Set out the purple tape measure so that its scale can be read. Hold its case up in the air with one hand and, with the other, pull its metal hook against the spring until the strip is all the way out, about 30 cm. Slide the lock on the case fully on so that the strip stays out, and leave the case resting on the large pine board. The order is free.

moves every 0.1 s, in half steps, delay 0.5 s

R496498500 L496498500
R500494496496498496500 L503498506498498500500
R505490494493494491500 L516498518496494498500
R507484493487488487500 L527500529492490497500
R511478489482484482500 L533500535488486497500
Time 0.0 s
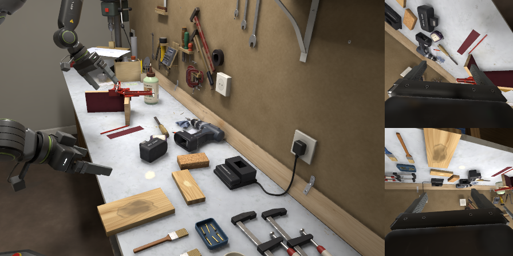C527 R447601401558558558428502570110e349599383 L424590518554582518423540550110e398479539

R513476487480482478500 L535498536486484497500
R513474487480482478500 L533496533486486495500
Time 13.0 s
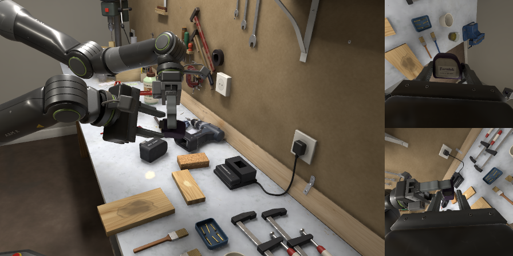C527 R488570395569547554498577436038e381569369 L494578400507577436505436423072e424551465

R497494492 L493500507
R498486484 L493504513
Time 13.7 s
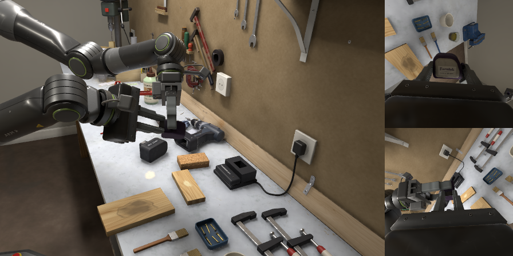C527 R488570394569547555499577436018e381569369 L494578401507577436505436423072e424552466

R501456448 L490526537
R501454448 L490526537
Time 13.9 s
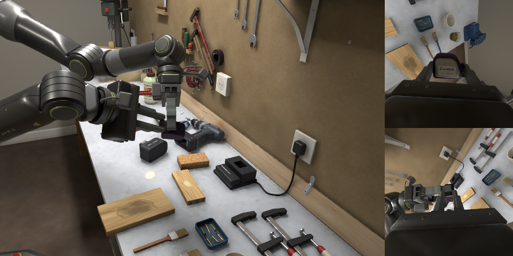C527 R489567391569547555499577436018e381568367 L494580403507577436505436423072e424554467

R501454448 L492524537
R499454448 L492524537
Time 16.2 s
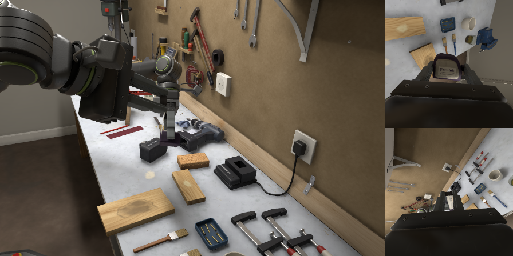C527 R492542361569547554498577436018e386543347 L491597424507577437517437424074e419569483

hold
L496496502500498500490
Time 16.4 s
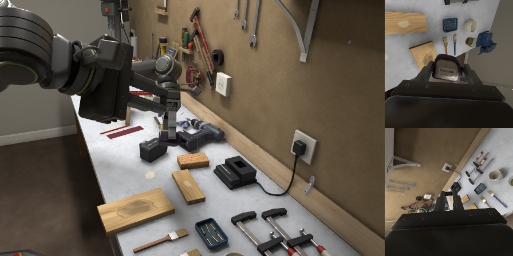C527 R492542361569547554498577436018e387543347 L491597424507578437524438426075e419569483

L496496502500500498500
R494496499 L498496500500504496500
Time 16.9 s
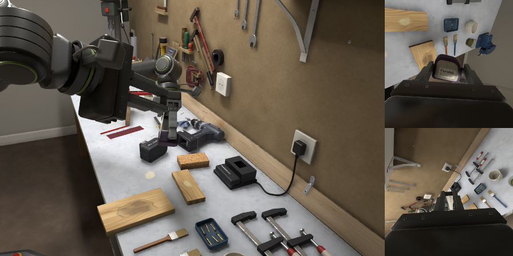C527 R492542361569548554498577436018e386543347 L491597424507578437527438426075e419569483

L496496500501510492500
L496496502501508494500
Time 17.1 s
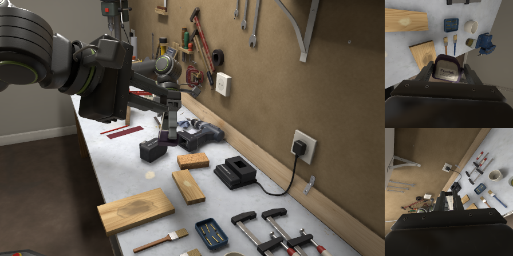C527 R492542361569547554498577436018e386543347 L491597424507578437527438426075e418569483

L496496502500504496490
hold
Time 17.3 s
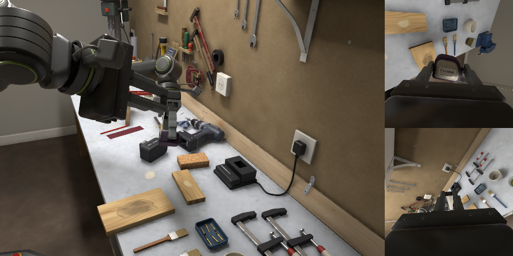C527 R492542361569547554498577436018e386543347 L491597424507577437522437425074e419569483

hold
hold
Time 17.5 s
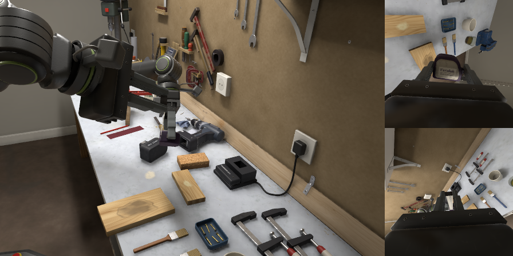C527 R492542361569547554498577436018e386543346 L491597424507577437515436424073e419569483

hold
hold
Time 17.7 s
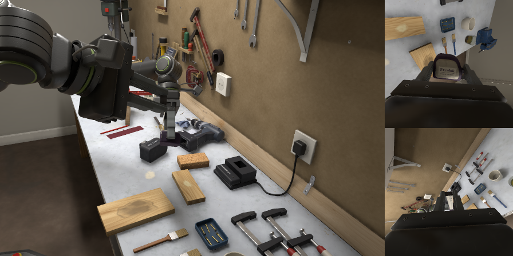C527 R492542361569547554498577436018e386543346 L491597424507577437514436424073e419569483

R494496501500500500520
hold
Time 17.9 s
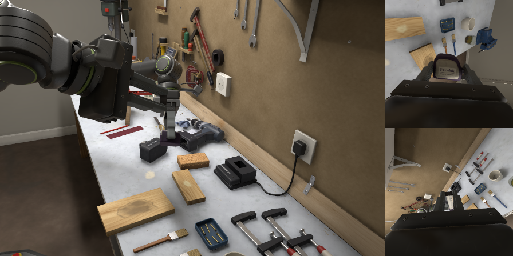C527 R492542361569547554498577436018e386543346 L491597424507577437514436424073e419569483

hold
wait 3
R490496497
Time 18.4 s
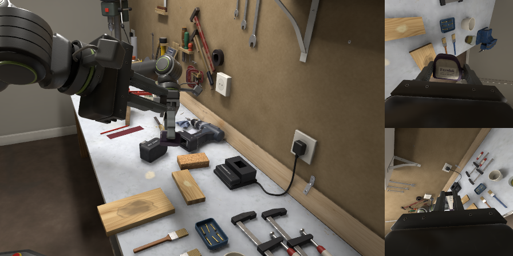C527 R492542361569547554498577436018e386543346 L491597424507577436514436424073e419569483

R479488490
R468480481 L492500497502500500500
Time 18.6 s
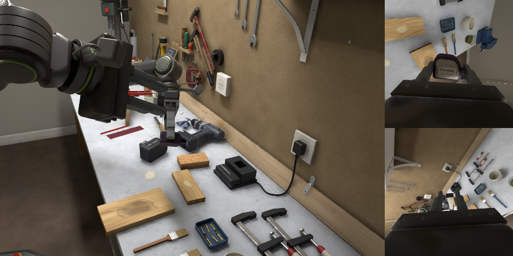C527 R492542361569547554498577436038e387542346 L491597424507577437513436424073e419569483

R459474472 L486504495506498501500
R459474470 L479512490512494501500
R464478474 L471522487516492502500
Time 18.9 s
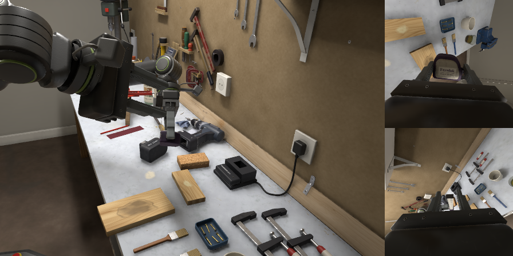C527 R492542361569547554498577436038e387542346 L491597424507577437513436424073e419569483

R472482483 L462532482522490502500
R479488490 L456540481528486503500
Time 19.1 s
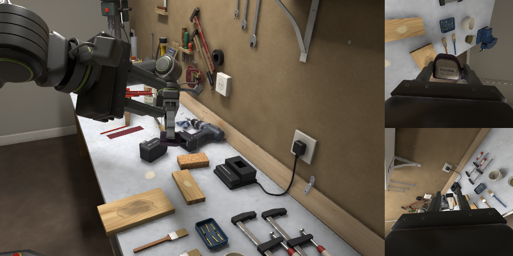C527 R491541360569547554498577436038e386543345 L491597424507577437513436424073e419569483

R484492494 L450544479530486505500
L448546477532486505500
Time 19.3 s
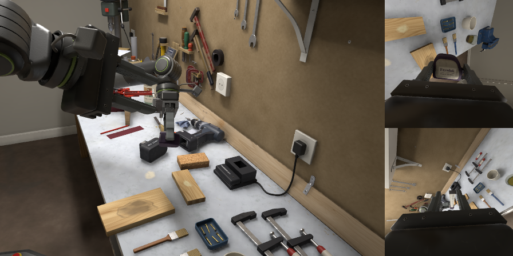C527 R487538357569547554498576436038e384545342 L490598424507578438513438423073e418570482

L450542477532486505500
L450544479532484505500
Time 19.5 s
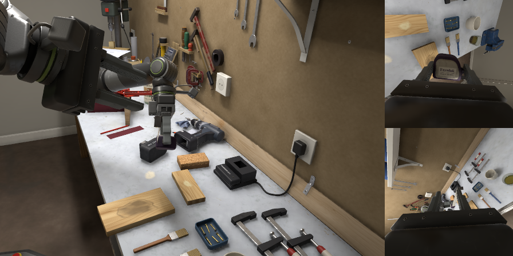C527 R483536354569547554498576436038e382546339 L488601422508582444516443419073e416572480

L450546479530484505500
L448550479530486503500
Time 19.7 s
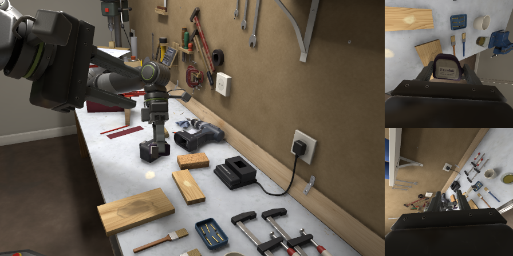C527 R481535352569547554498577436038e381546338 L483605420510588453521452415073e413576475

L452558481530486503500
L457572484526488505500
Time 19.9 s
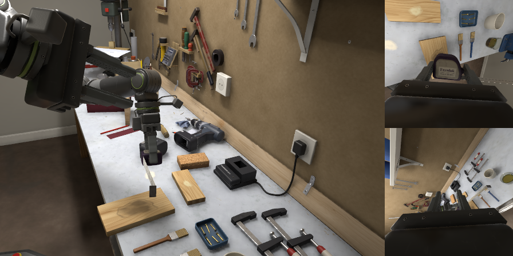C527 R481535352569547554498577436038e381546337 L478611417511593465527463411073e408579469

L471572489518492502500
L486562497
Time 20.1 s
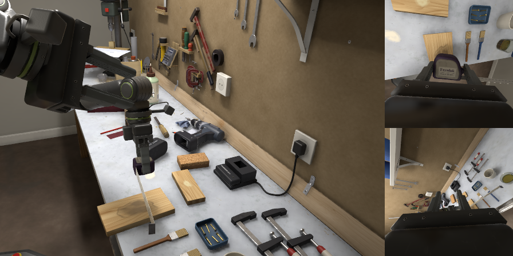C527 R481535352569547555498577436038e381546337 L471618414510598480535478409073e402581460

L494546501
L497532506
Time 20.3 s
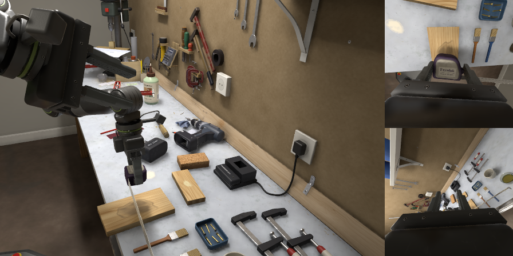C527 R481535352569547555498577436038e381546337 L466624411509599492540489409073e398581454

L498520504
L498510502
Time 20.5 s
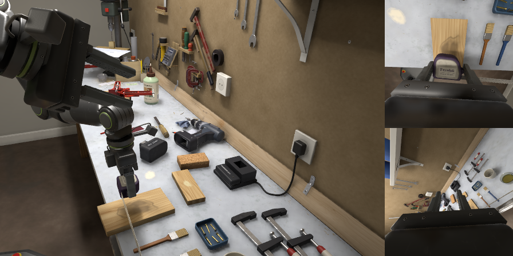C527 R481534352569547555498577436038e381546337 L463630410508600500543497410073e397581451

L496504502500500500500
hold
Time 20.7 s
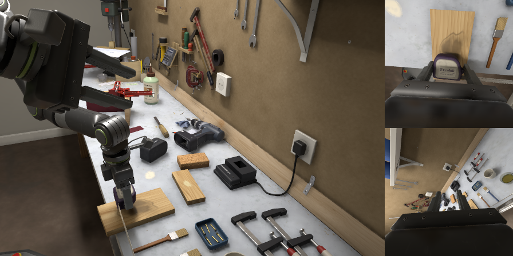C527 R481535351569547555498577436038e381546337 L461639409508600504544500410073e396581450

hold
hold
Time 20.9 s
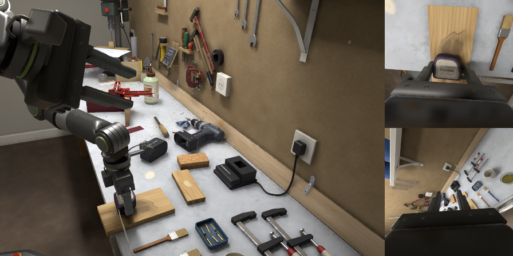C527 R481535352569547555498577436038e381546338 L461643409508600504544500410073e397581450

hold
hold
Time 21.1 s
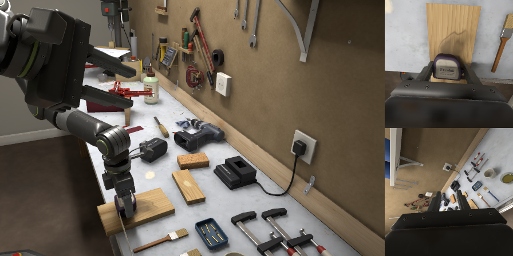C527 R481534352569547555498577436038e381546338 L461644409508600504544500410073e397580450

R497496506
R499496508
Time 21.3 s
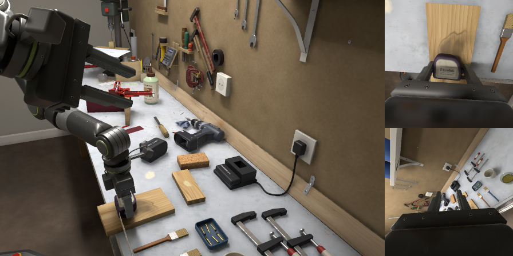C527 R481535352569547555498577436038e381546337 L461644409508600504544499410073e397580450

hold
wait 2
L498496504500500500500
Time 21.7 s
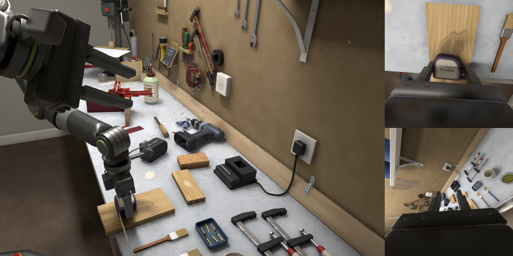C527 R481534352569547555498577436038e381546338 L461644409508600504544499410073e397580450

hold
hold
